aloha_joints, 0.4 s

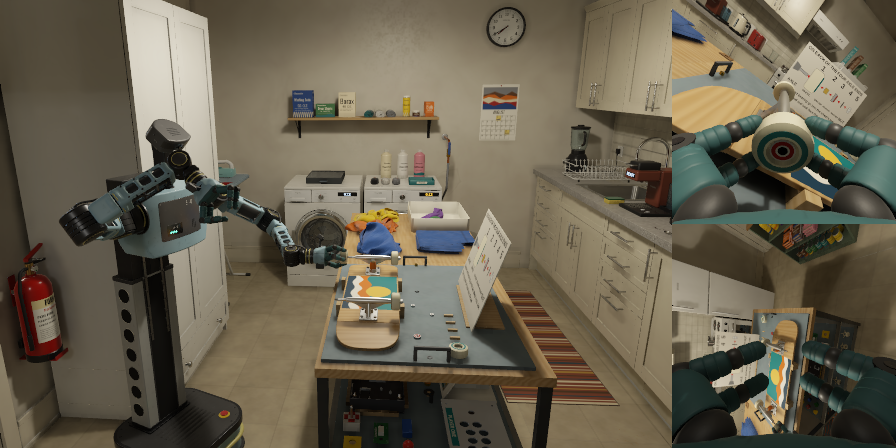R joints 111 59 -74 115 -109 86 33, 541 -227 392, 79 0 -61, -57 -36 -74, 30, tips 19 -23 109, 19 23 109, -19 23 109, -19 -23 109. L joints 35 53 -61 101 -38 -65 -131, 627 340 107, 93 37 0, 30 -74 60, 36, tips 19 25 111, 19 -26 113, -19 -26 111, -19 24 109. Torso joints 693. Base. Camera 1429 -1292 738, -45 85 -26, 89 46 -1
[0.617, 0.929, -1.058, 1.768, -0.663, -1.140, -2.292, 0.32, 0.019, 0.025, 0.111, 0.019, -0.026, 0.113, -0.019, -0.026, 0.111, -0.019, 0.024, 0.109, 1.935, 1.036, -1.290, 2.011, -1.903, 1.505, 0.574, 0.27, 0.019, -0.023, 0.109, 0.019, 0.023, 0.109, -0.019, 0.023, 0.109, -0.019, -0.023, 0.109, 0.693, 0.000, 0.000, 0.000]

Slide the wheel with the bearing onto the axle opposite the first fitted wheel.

[0.638, 0.912, -1.054, 1.722, -0.656, -1.107, -2.293, 0.19, 0.019, 0.018, 0.108, 0.019, -0.013, 0.107, -0.019, -0.012, 0.103, -0.019, 0.012, 0.103, 1.935, 1.039, -1.289, 2.014, -1.902, 1.504, 0.574, 0.27, 0.019, -0.023, 0.108, 0.019, 0.023, 0.109, -0.019, 0.023, 0.110, -0.019, -0.023, 0.109, 0.693, 0.000, 0.000, 0.000]
